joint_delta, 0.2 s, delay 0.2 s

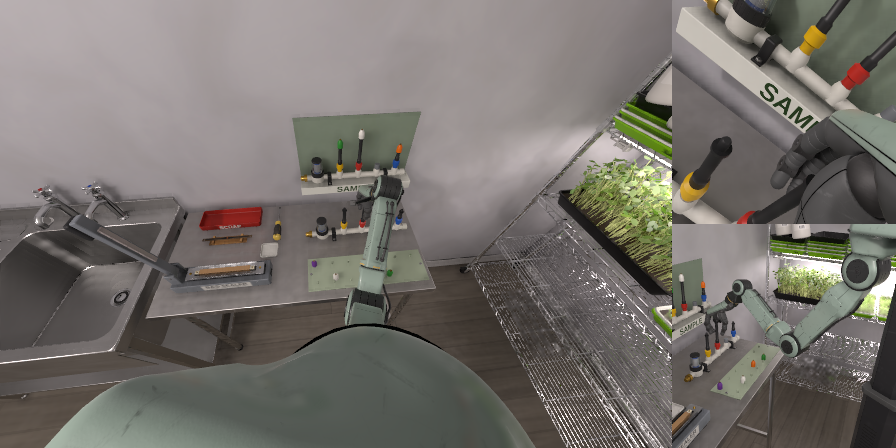R joints -11 29 95 13 -88 -18, 699 185 148, 1 0 -100, 84 54 1, 35, tips 19 29 148, 31 83 150, 8 83 149, -13 48 80. Torso joints 703. Base. Head 25 51. Camera 99 32 818, 57 27 -78, 42 -91 0

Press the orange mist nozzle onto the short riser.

R516566554538371483499t500500500i500500500m500500500r500500500 B500500500 E500500
